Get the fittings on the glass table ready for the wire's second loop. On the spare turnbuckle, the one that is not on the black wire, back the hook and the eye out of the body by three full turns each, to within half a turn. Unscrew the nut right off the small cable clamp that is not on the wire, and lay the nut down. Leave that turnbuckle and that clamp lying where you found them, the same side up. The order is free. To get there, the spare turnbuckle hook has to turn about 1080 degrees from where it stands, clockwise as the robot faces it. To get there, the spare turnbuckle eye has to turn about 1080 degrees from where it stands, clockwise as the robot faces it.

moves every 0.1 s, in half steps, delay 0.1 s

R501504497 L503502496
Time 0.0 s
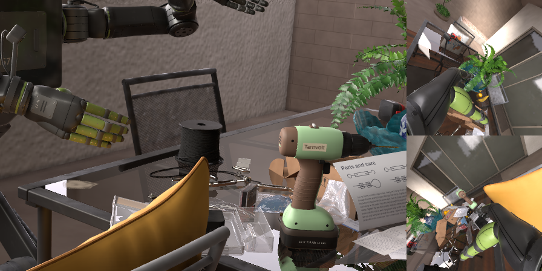C514 R460571555564529571571512431096t515488623i521606624m504606625r487607622l472604602e370603577 L532516673572523435439476424096t515512623i521394624m504394625r487393622l472396602e490540745

R503498496 L503498496
R503486496e489488501 L503486496e493478513
R503472496e489472504 L501470497e494462515
R501458497e489462501 L502456499e495452512
R501454497e492460498 L504452498e496452509
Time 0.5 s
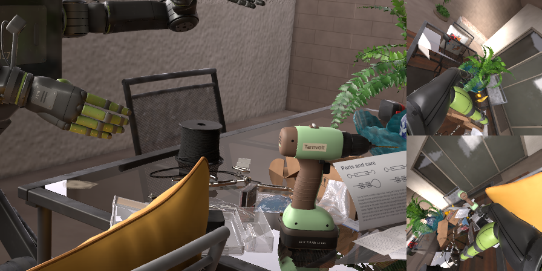C514 R460565555564529571571512431096t515488623i521606624m504606625r487607622l472604602e371597577 L532509673572523434439476425096t515512623i521394624m504394625r487393622l472396602e490534745

R503456496e492462498 L503454496e496452509
R503462496e489466501 L503460496e495454512
R503464496e490466503 L501464497e493456513
R503464496e490466503 L501462497e493456513
R503466496e489466504 L504464498e494456515
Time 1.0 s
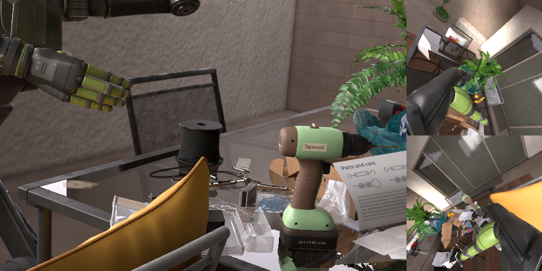C514 R460553555564529571571512431096t515488623i521606624m504606625r487607622l472604602e371585577 L532497672572523434439476425096t515512623i521394624m504394625r487393622l472396602e490523744

R503470496e487468505 L504468498e493458517
R503480496e486476508 L503478496e492464518
hold
hold
hold
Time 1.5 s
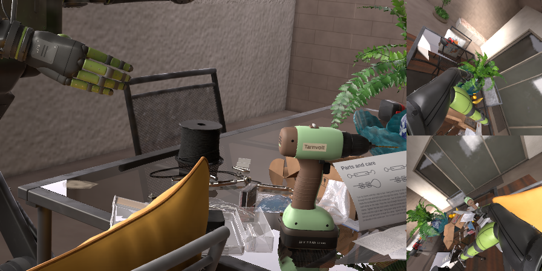C514 R460548555564529571571512431096t515488623i521606624m504606625r487607622l472604602e371579578 L532492672572523435439476424096t515512623i521394624m504394625r487393622l472396602e490517745

hold
hold
hold
Li499500500m500510500r500504501
Li497500500m500534493r500524499l501512505
Li495500500m501555471r501558481l504543504
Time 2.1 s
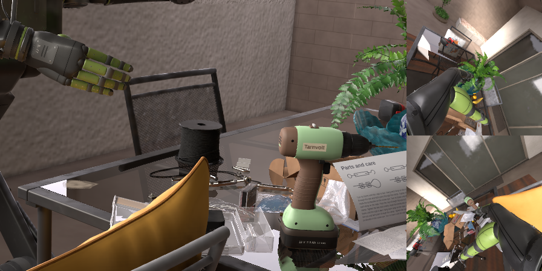C514 R460548555564529571571512431096t515488623i521606624m504606625r487607622l472604602e371579577 L532492672572523434439476425096t515512623i520394624m504407625r487401623l472398604e490517745

Li495500500m502549457r502560455l507563481
Lm502527461r503539450l506550456
Lm501508479r502511464l503523458
Lm500502493l500502475
Lm500501495l500500494
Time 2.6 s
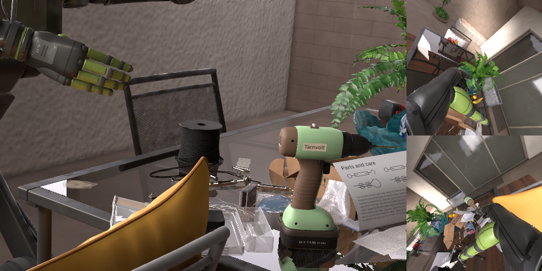C514 R460548555564529571571512431096t515488623i521606624m504606625r487607622l472604602e371579577 L532492672572523434439476425072t515512623i515395624m506456578r490460568l478462564e490517745

Lt500498501i500504501r500500498l500499496
L507504487503500501500t500488502i500517499
L513508474505502502500t500488501i500517497
L519516464521516505500t500487501i500514492
L522528461544534510500i501513484
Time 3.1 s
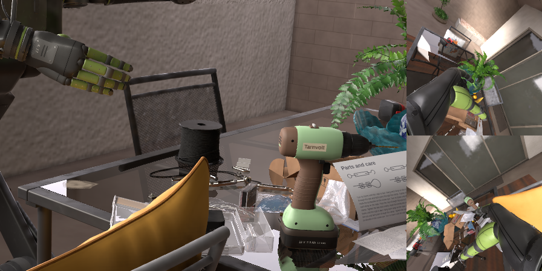C514 R460548555564529571571512431096t515488623i521606624m504606625r487607622l472604602e371579577 L534494668568529433436481426051t515501626i515413621m506457575r490460566l478461560e491516742

L520538462557546512500i501511487
R501502497 L519544460561554512500t500500497i501510491
L519550460561558508500t500496493i501509498
L518556458557562505500t500490486i500505500
L518564458554564503500t500488483i500505500e495494512
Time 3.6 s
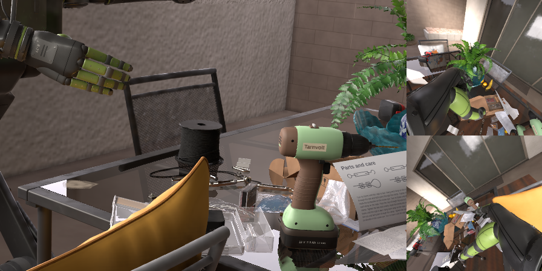C514 R459548555564529571571512431096t515488623i521606624m504606625r487607622l472604602e371579577 L538510657525575439405507469030t516488616i517430608m506457575r490460566l478461560e491516741

L516568457552566499500t500490488i500503500
L516572457549568494500t501491494
L515580456545572491500t501490498
L514586454539574488500t501497499i501504499m500500499r500499499l501500499
L513590452535574485500t500503500i500501500m500499500r500499500l501500500
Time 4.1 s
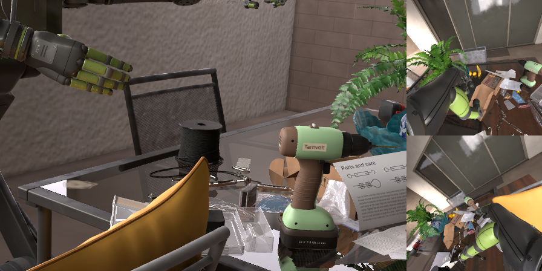C514 R459548555564529571571512431096t515488623i521606624m504606625r487607622l472604602e371579577 L540529648501594465406513532016t517476606i517433608m506457574r490460566l478461560e493519736

L513596452531574478500t501498500
L511602453526574472500
L511610453523572467500i500499500
L510616456518570463500t500498499i501503499m500500499r500500499l500500499e500536496
L510618456515564460500t500499500i500499500m500501500r500501500e497536499
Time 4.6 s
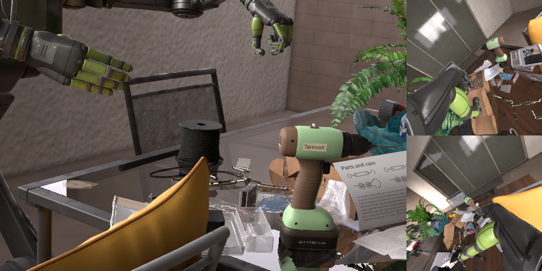C514 R459548555564529571571512431096t515488623i521606624m504606625r487607622l472604602e370579577 L542557637511598486453517586014t517474606i518434608m506456574r490459566l479461560e494529728

L511618458513558457500i500499500
L512622459512552455500
L513622461510544456500l500500501
L516620462510538456500r500499500
L518622463510532456500
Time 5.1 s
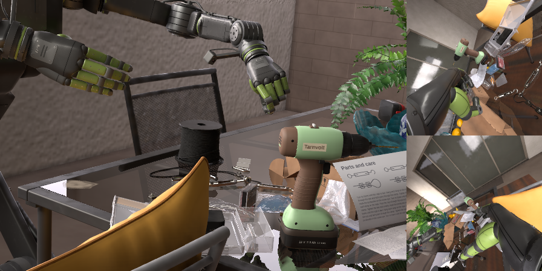C514 R459548555564529571571512431096t515488623i521606624m504606625r487607622l472604602e370579577 L546588626544589485503515599014t517473606i518433608m506457574r490460566l479461560e492543719

L523620467508524464500
L527616470507516476500
L526592477504508486500
L523564483
L519534492501500497500
